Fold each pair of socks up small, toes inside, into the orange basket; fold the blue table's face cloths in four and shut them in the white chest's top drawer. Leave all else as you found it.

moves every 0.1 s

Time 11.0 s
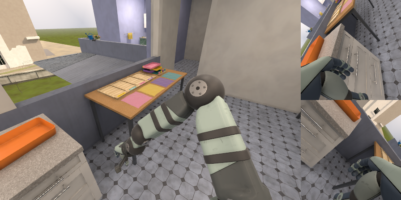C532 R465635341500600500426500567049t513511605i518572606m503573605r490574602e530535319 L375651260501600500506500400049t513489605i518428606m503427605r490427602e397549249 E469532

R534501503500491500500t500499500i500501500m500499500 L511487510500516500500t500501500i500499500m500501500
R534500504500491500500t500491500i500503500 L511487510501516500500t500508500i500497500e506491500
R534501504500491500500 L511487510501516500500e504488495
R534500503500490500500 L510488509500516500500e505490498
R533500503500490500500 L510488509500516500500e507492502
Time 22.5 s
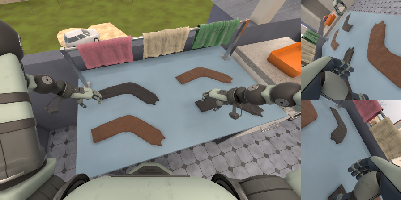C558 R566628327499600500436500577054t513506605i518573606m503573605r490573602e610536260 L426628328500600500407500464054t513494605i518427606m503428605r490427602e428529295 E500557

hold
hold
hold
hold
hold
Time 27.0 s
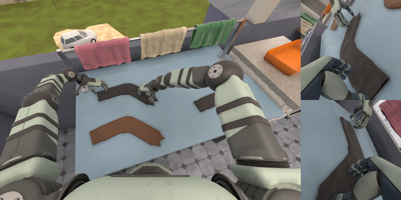C558 R488659362500600500416500554054t513506605i518573606m503573605r490573602e548564312 L417659371499600504407500464054t513494605i518427606m503428605r490427602e409586302 E500557

R504502498 L505501496
R507505498 L509504495
R509507497 L512506495
R510508498 L513506495
R510507498 L512506495
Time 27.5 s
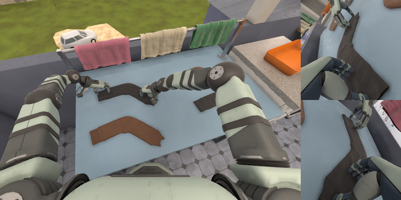C558 R492662361500600500416500554054t513506605i518573606m503573605r490573602e550566312 L421662370498600504407500464054t513494605i518427606m503428605r490427602e411585304 E500557

R508506498 L509505495
R505503498 L506502496
hold
hold
L501499497
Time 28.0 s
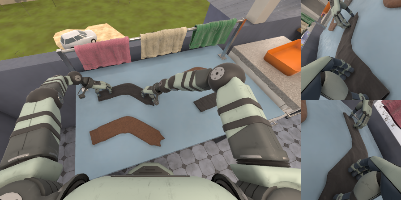C558 R493664361500600500416500554054t513506605i518573606m503573605r490573602e551567312 L423663369499600504407500464054t513494605i518427606m503428605r490427602e412584304 E500557

hold
R501500499 L502500497
R501502499 L502501498
R501503498 L502501498
R501502498 L501501497
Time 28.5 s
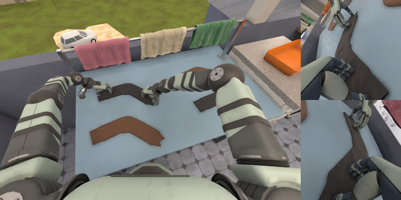C558 R493664361500600501416500554054t513506605i518573606m503572605r490573602e551567312 L423664369499600504407500464054t513494605i518427606m503428605r490427602e412586304 E500557

R501503498 L501501497i500499500r500501500
L501502498t500495500i500502500m500502500r500505500
R501503498499500500500t500503500m500499500r500497500 L501502498t500491500i500504500m500503500
Rt500507500i500497500m500498500r500495500 L502502498t500489499i500506499m500504499r500504500
Rt501511500i500495500m500497500r500495500 Lt500492499m500504499r500504500
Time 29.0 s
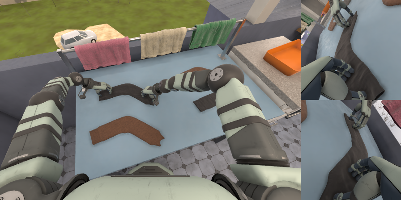C558 R493664362499600500416499554050t513509605i517572606m503572605r490570602e550568313 L422665370499600504407500464043t512487604i518431605m504431605r490432602e412588304 E500557

Rt500508500m500497500r500496500 L502502497500500500500i500504500m500504500r500505500
Rt500505500m500496500r500496500 L501502497t500498500i500503500m500504500r500506500
Rt500502499i500497499m500496500r500495500
R502502499m500496500 Lt501500500m500502500r500503500
Ri500498500r500497500 Lr500502500
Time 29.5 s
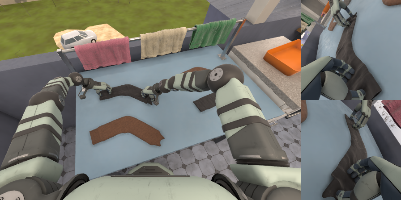C558 R493664362500600500416500554041t513514604i517567605m503568605r490564602e550568313 L422665370499600504407500464038t513484604i518433605m504435605r490438602e412588304 E500557

R501502499m500497500r500497500 Lt500501500r500502500
Lm500501500
R502503499t500499500
hold
hold
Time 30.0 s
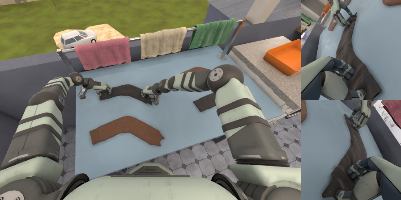C558 R493664362499600500416499554040t513514604i517567605m503566605r490561602e550568313 L423665370499600504407500464038t512485604i518433605m504435605r490440602e412588304 E500557

Rt500503500i500498500m500498500 Lt500498500i500503500m500501500
R501503499t501515498i500491499m500494499 L502502497t501486497i500510499m500505499
Rt502528492i500484497m500490498 L503502498t503473492i500517497m500509498
R500503499t504535486i500478494m500487497r500498500 L504502498t504465486i499522494m500512497r500502500
R500502500t503527487i499481494m500487497r500495500 L504501497t503474488i499519494m500511497r500504500
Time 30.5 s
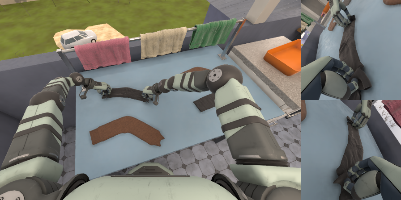C558 R492665362499600500416499554001t515540597i518553603m503556603r490560602e550568312 L423666370499600504407500464001t515460597i517447603m504446602r490441602e412588304 E500557

R499501500t502515493i499486495m500489498r500493500 L504501497t502485493i500515495m500509498r500506500
R499502500t502514493i499485495m500491498r500493500 L504501498t502486493i500516495m500508499r500506500
R499502500t502515492i500483494m501491498r500495500 L504501498t502484492i500517494m500508498r500505500
Rt503517491i500482494m501491498r500496500 L504502498t502483491i499518494m500509498r500504500
R499503500i500482493m501491497r500497500 L505502498t502482490i499519493m501509497r500504500
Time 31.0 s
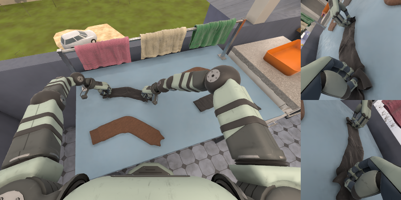C558 R491665363500600500416499554000t514540599i517552604m504551604r490551602e549569313 L425665370499600504407501464000t515460599i517447604m503449604r490449602e413587305 E500557

R499503500t503519490i500481493m500490497r500497500 L505502498t502481490m501510497r500504500
R499504500t503520489i500480492m500490496r500497500 L505503498t502480489i500520492
R499504500t502520488r500497500 L504502498t503479488i500521491m500510496r500502500
R498503499t501521487i494481492m501489496r500497500 L505502498m500511495r500502500
R499503499t502522487i491485494m501489496 L504503497t501478487i495521491r500502500
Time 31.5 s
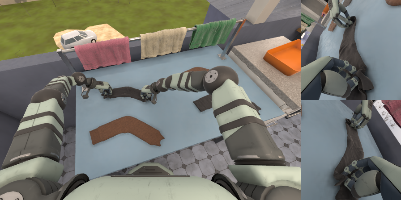C558 R490665364500600500416499554000t515540600i525547604m504549604r490546602e548570313 L426665371499600504407501464000t518459599i524449605m503453604r490453602e414586305 E500557

R499503499r500498500 L504503497m501510496r500502500
R499503500t503523486i493483492m500489495r500498500 L504502498i494521491
Rt504523486i495480491m500488495r500498500 Lt502479487i499523490r500501500
Rt505523485i498479490m501488495r500498500 Li499524490m501509496r500501500
R502503499t506524485 Lt502478486r500501500
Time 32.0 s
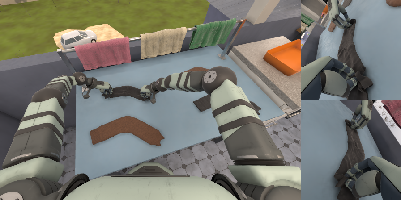C558 R489664364499600500416499554000t512540600i518549605m502548605r490544602e547570313 L427665371499600504407501464000t515459600i518448606m503454604r490455602e415586306 E500557

Rm502488495 Lr500501500
Ri499478490 Li499524489r500502500
Lt503477486m502509496
R502503499i499478489r500499500
Rt506525484i499478489m503487494 L502502498i499525489
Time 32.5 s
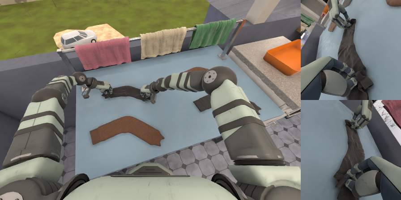C558 R489664364499600500416499554000t512540601i518549605m502548605r490543602e547570313 L427665371499600504407501464000t516459600i518448606m504454604r490457602e415586306 E500557

Lt502477485
L502502497m500510495
hold
Lt502476485
R502502498 L502501497m501510495
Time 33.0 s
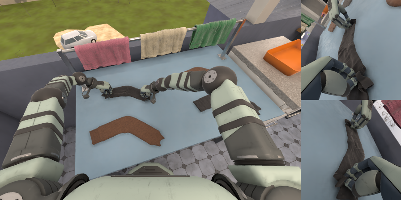C558 R489664364499600500416499554000t513540601i519549606m505548606r490543603e547570313 L427665371499600504407500464000t515459600i518448606m503454604r490457602e415585306 E500557

R501495498 L502495497
R501487497 L502488497i499526488r500501500
R501479497 L503480497
R501475497 L504476495t502476484
R501474495500501500500 L505474494
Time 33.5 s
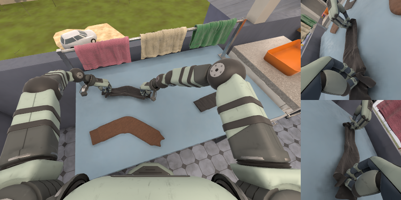C558 R489656363500600500416500554000t513540601i519549606m505549606r490543602e548563311 L428657369499600504407500464000t515458600i518447606m503454605r490458602e417575307 E500557

R502474492500502500500 L506474494500501500500
R506474488500503500500 L508474492499502500500
R510474483500503500500 L511473490498504500500
R513475478500504500500 L515472488497505500500
R516478475500504500500 L517475486497505500500
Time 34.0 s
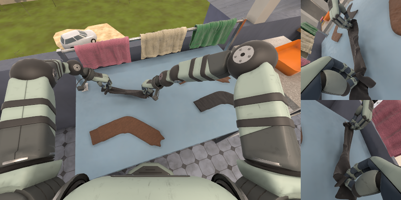C558 R493642354500600500420500559000t513540601i519549606m505549606r490543603e554548308 L433643365499600501405500470000t515458600i518447606m503454605r490458602e422560308 E500557

R517484475500504500500 L519481485498504500500
R517489476499505500500 L520486486499505499500
R518491478499505500500e518489492 L521490486499505500500
R519492478500505500500e519490492 L522492486500505500500
R521493477500505500500e519490491 L524493486500505500500
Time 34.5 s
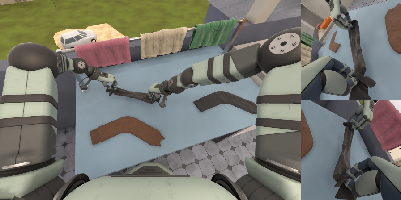C558 R503637342500600500425500566000t513540601i519549606m505549606r490543603e564539303 L444637358500600500402500478000t516458600i518447606m503454605r490458602e430549308 E500557

R522494477500505499500e518491491 L525494486500505500500
R522495478500505499500e518492490 L525495486500505500500
R521496479500505500500e517493490 L524496486500505500500
R520497480500504500500 L524497487500505500500t502476484
R520498482500504500500 L523497488500504500500m501511495
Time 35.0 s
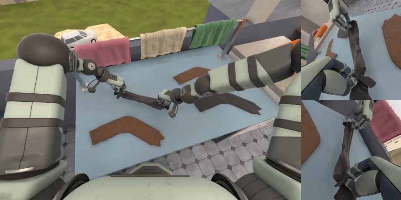C558 R514635331500600500431500572000t513540601i519549606m505549606r490543602e574534297 L456635352500600500401500487000t516458600i518447606m503454605r490458602e441543307 E500557

R519499483500503500500 L522498489500503500500
R516499485500503500500 L518499490500503500500
R509499491 L510499493m500511494
L503499497
R499500499
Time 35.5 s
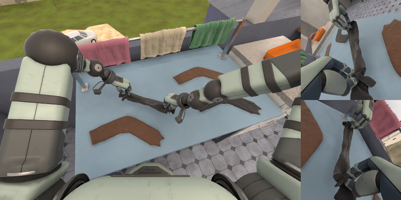C558 R519635327500600500434500575000t513540601i519549606m505549606r490543603e579533294 L462634349500600500400500490000t515458600i518447606m502456605r490458602e447541306 E500557

hold
Li499527488
L500500499
Lr500501500
Lt503475484
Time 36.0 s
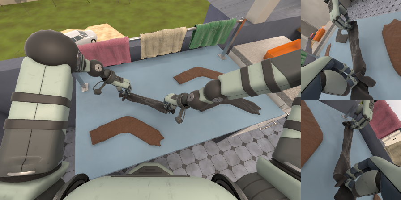C558 R519635327500600500434500575000t513540601i519549606m505549606r490543603e579533294 L463635349500600500400500490000t515459601i517447606m502456604r490459602e447541306 E500557

hold
hold
Li499528487m502510495
hold
Lt502475483
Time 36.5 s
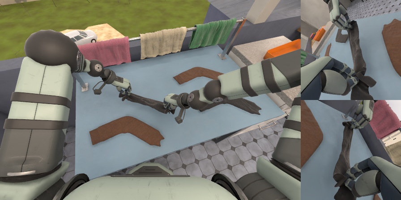C558 R519635327500600500434500575000t513540601i519549606m505549606r490543603e579533294 L463635349500600500400500490000t516458601i518447607m504456605r490459602e447541306 E500557

B500496501
B500490503
B499483504
B499477506
B499471507
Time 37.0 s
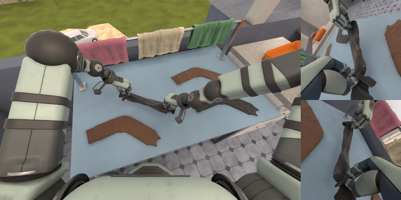C558 R520635327500600500434501575000t513540601i519549606m505549606r490543603e579533294 L463635349500600500400500490000t516458601i518447607m504456605r490459602e446541307 E500557

B499465509
B499459510
B499453512
B499449513
B499445514
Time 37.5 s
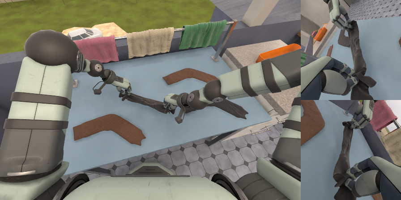C558 R519635327500600500434500575000t513540601i519549606m505549606r490543603e577533294 L463635349500600500400500490000t516458601i518447607m504456605r490459602e445541307 E500557

B499442515
B498438516
B498435517
B499432518
B499432518
